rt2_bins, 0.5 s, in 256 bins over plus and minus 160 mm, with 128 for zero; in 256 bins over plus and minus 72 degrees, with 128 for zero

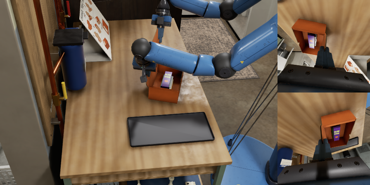R 631 -131 960, -3 49 -87, -100 -1 3, 2. L 624 152 960, -2 -50 -87, 100 1 -3, 2. Base. Camera 379 1279 1822, 19 -74 -65, -97 -26 1

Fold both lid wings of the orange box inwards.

0 117 130 128 129 124 99 254 116 125 128 127 124 159 255 128 128 128
